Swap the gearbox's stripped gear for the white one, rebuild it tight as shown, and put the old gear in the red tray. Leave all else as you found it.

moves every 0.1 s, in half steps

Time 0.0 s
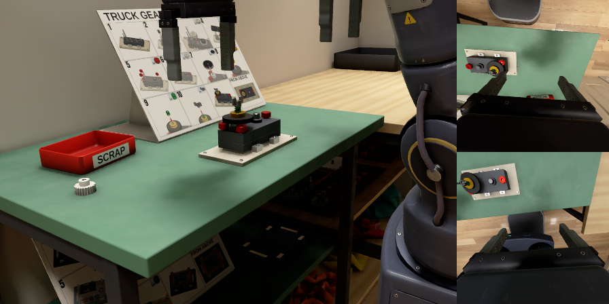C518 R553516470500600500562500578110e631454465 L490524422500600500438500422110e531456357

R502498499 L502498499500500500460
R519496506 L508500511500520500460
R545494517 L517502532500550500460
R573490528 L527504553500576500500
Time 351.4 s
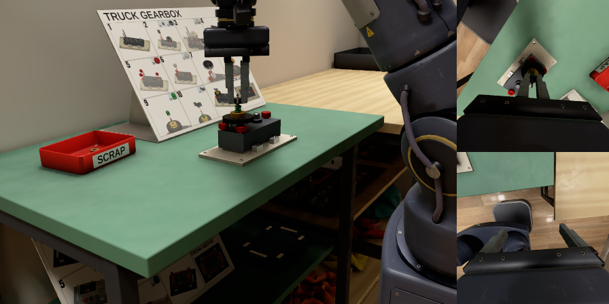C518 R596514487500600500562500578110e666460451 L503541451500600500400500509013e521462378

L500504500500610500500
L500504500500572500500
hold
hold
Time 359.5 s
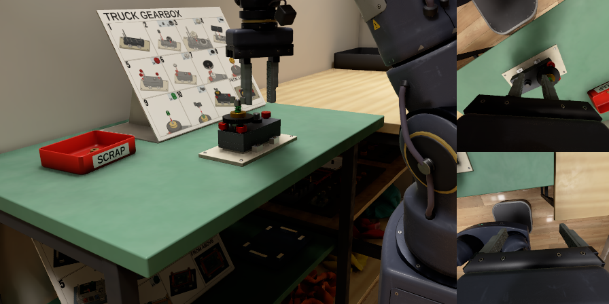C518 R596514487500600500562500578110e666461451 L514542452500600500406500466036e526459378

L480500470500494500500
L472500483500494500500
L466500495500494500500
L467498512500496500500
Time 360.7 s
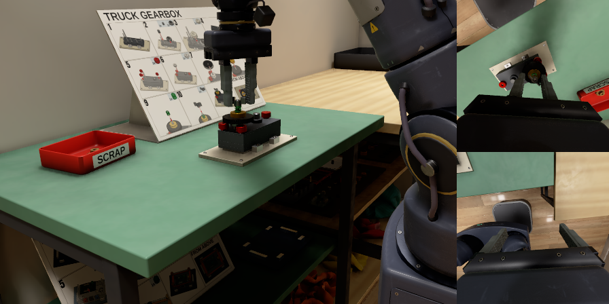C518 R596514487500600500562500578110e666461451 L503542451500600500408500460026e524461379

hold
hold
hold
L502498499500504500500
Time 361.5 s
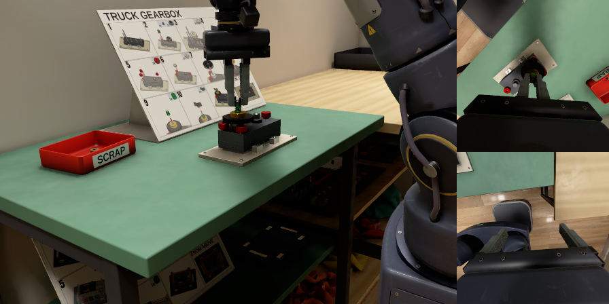C518 R596514487500600500562500578110e666461451 L503542451500600500401500490013e522461379

L500498497500558500500
L500498497500556500500
L500498497500556500500
L500498497500554500500
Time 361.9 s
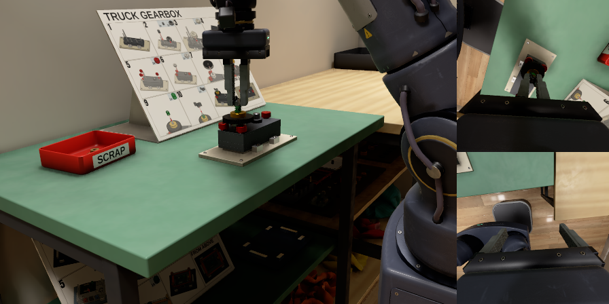C518 R596514487500600500562500578110e666461451 L504542451500600500405500530013e520462378

L500498497500556500500
L500498497500554500500
L500498497500542500500
L502498499501528502500
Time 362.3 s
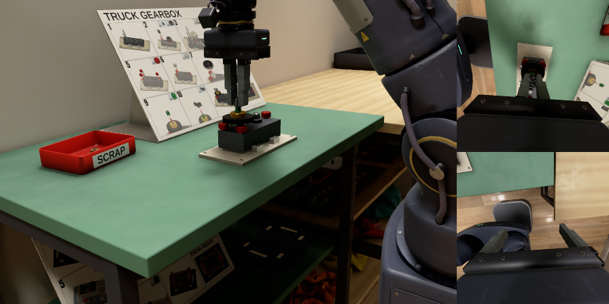C518 R596514487500600500562500578110e666461451 L504542451500600500420500560013e518463377

L502498499501520502500
L500498497500520500500
L500498497500520500500
L499498498500520500500
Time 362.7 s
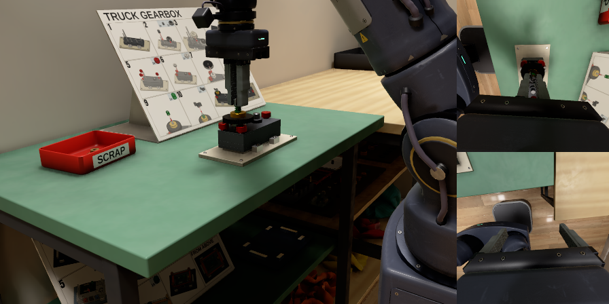C518 R596514487500600500562500578110e666461451 L504542451500600500428500570013e518464377

L499498498500520500500
L499498498500520500500
L500498497500498500500
hold
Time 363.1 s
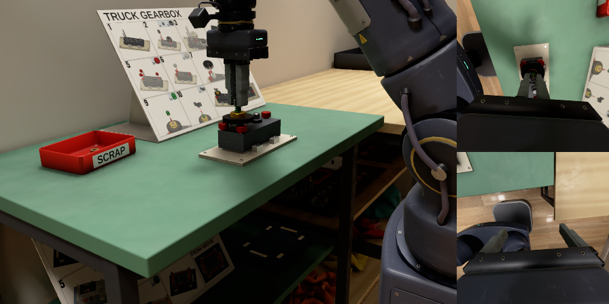C518 R596514487500600500562500578110e666461451 L503542451500600500432500573013e517464377

hold
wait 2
L502498499500500500540
L502498499500500500540
L502498499500500500540
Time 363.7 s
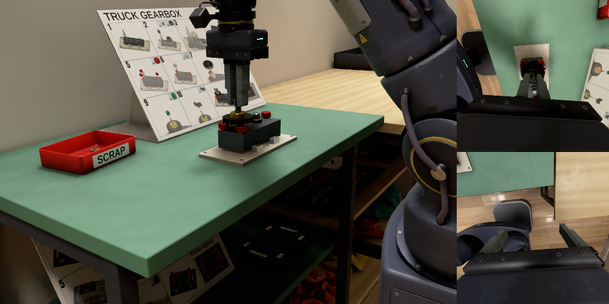C518 R596514487500600500562500578110e666461451 L504542451500600500431500573022e517464377

L502500499500500500538
hold
hold
L500498497
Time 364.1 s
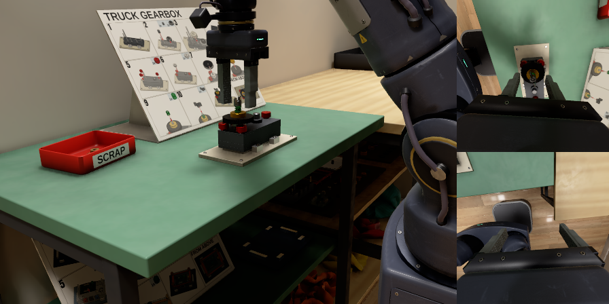C518 R596514487500600500562500578110e666461451 L504542451500600500431500573053e517464377

hold
L500496497
L500480497
L502458499
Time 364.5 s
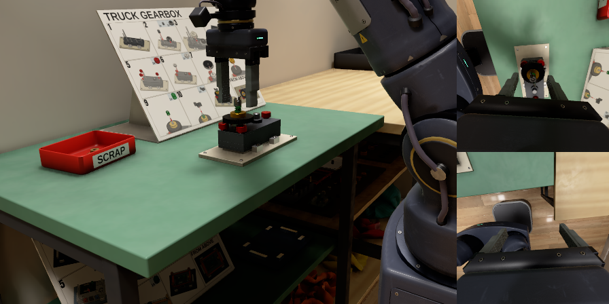C518 R596514487500600500562500578110e666461451 L503541451500600499431501573060e517464377

L505436494
L511428484
L519426471
L526428461
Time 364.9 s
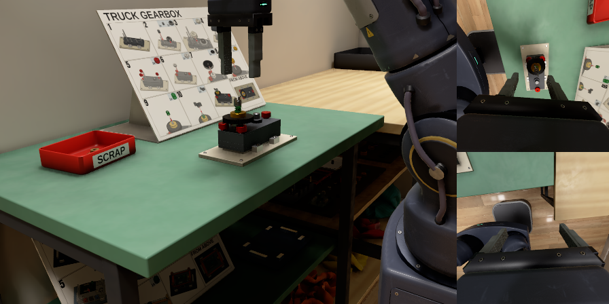C518 R596514487500600500562500578110e666461451 L505527448500600500431500573060e521460372

L531440452
L535454449
L529472456
L521490467
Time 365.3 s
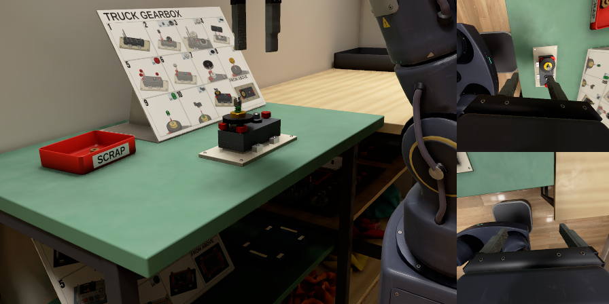C518 R596514487500600500562500578110e666460451 L512517439500600500431500573060e527457362

L511500482
hold
hold
hold
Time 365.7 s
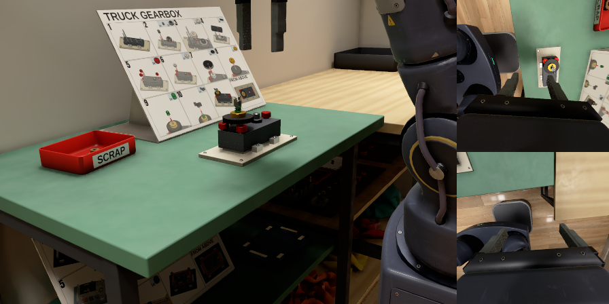C518 R596514487500600500562500578110e666460451 L513517437500600500431500573060e528456360

hold
hold
hold
hold
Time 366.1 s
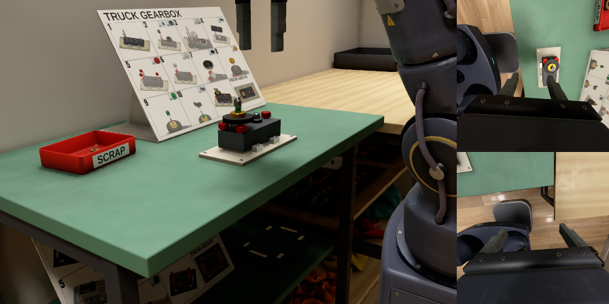C518 R596514487500600500562500578110e666461451 L513517437500600500431500573060e528456360

hold
hold
hold
hold
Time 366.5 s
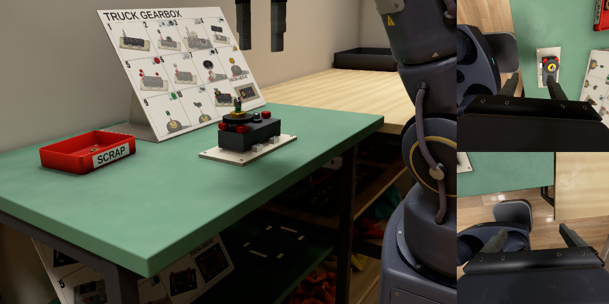C518 R596514487500600500562500578110e666461451 L513517437500600500431500573060e528456360

done
